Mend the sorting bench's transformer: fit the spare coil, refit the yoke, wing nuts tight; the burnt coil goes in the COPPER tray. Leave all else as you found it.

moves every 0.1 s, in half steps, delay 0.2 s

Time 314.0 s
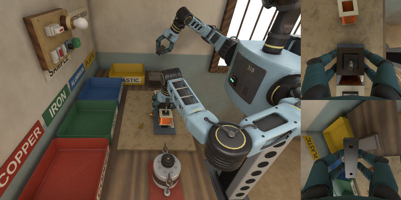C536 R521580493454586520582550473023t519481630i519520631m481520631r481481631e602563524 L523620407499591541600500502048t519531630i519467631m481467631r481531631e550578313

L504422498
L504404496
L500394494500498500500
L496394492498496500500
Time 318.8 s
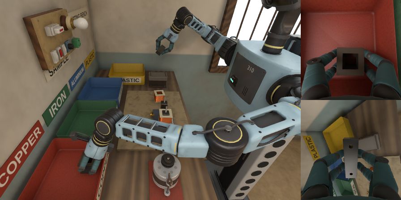C536 R521580494454586520582550473023t518481630i519520631m481520631r481481631e603563524 L451633337456590500500499600048t519531630i519467631m481467631r481531631e549576315

L504496498
hold
hold
hold
L504498498t500487497i500521495m500521495r500480495
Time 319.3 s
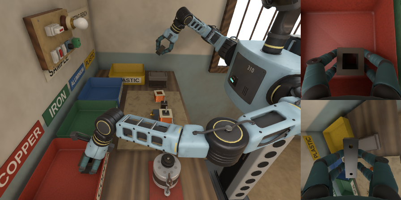C536 R521580493454586520582550473023t518481630i519520631m481520631r481481631e602563524 L451633337456590500500500600048t519531630i519467631m481467631r481531631e549576315

L502502498500502500500t500494499i500509499m500509499r500492499
L504498498t500501500i500499500m500499500r500501500
L506488496500500500500t500503500i500497500m500497500r500503500
L510468497t500504500i500495500m500495500r500504500
L516442497t500514500i500486500m500486500r500515500
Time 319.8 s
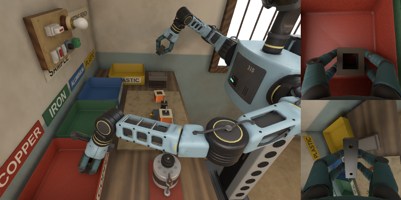C536 R521580494454586520582550473023t518481630i519520631m481520631r481481631e602563524 L451633337456590500500500600051t519533631i519466631m481466631r481533631e549576315

L524410497t500516500i500486500m500486500r500516500
L532384500t500511500i500490500m500490500r500512500
L540374510500506498500
L547378526500512496500
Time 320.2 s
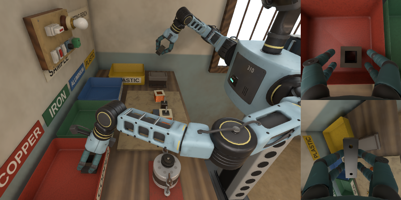C536 R521580493454586520582550473023t518481630i519520631m481520631r481481631e602563524 L453623337456590500500500600077t519547631i519454631m481454631r481546631e550573311

L559404557498522492500
L568430586497534490500
L578456612495544490500
L583472629495550490500
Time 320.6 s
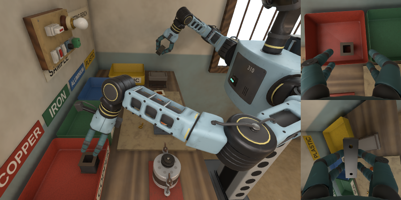C536 R521580493454586520582550473023t518481630i519520631m481520631r481481631e602563524 L461605342458591503507500600081t519549631i519451631m481451631r481549631e552565306

L587480637495554490500
L587484641497556490500
L587484641499558490500
L587486641501558490500
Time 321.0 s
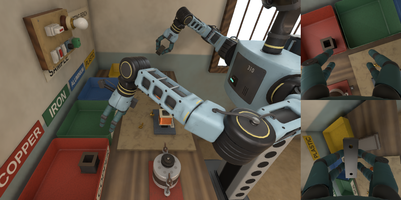C536 R521580493454586520582550473023t518481630i519520631m481520631r481481631e602563524 L474600363464593510534503594081t519549631i519451631m481451631r481549631e551563307

L587486641500556492500
L589490639502556494500
L587500637504556496500
L585512635504556498500
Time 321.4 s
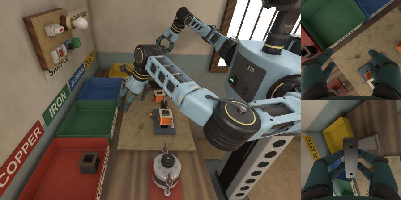C536 R521580493454586521582550473023t518481630i519520631m481520631r481481631e602563524 L487598387473594519562501579081t519549631i519451631m481451631r481549631e548562315

L585528635506554498500
L583538633506554500500
L583546631508552502500
L581546628510552503500
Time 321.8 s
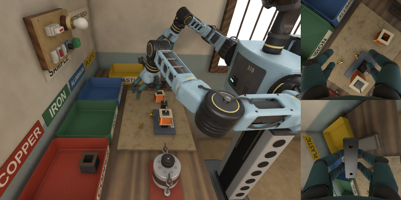C536 R521580493454586521582550473023t518481630i519520631m481520631r481481631e602563524 L501600409482594528583499556081t519549631i519451631m481451631r481549631e545563325

L578546624510550503500
L572542614510546505500
L557534589510536505500
L541524562508524504500
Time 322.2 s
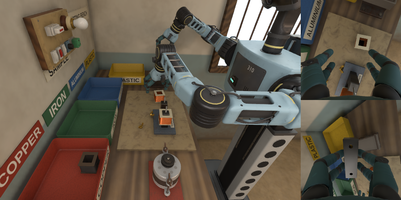C536 R521580493454586521582550473023t518481630i519520631m481520631r481481631e602563524 L514608431490593536595499530081t519549631i519451631m481451631r481549631e544567337

L524514533506514502500
hold
hold
hold
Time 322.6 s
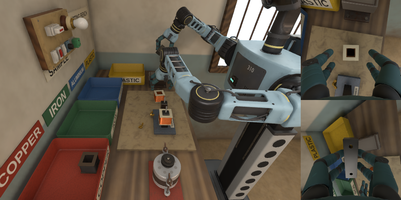C536 R521580494454586520582550473023t518481630i519520631m481520631r481481631e602563524 L520612441494591540599500516081t519549631i519451631m481451631r481549631e544570345

hold
L502498498
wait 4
L502498496
hold
hold
L502514498t500494500i500505500m500505500r500495500
L502532498
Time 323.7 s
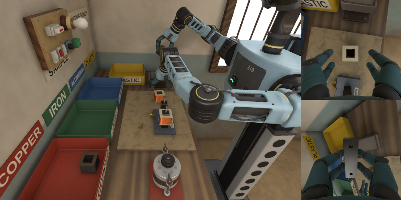C536 R521580493454586520582550473023t518481630i519520631m481520631r481481631e602563524 L520612442494591541599500515081t519549631i519451631m481451631r481549631e545571346

L500558500t500494500i500505500
L500572502t500494500i500505500m500505500r500495500
L500574506t500494500i500505500m500505500r500495500
L499566512t500494500i500505500m500505500r500495500
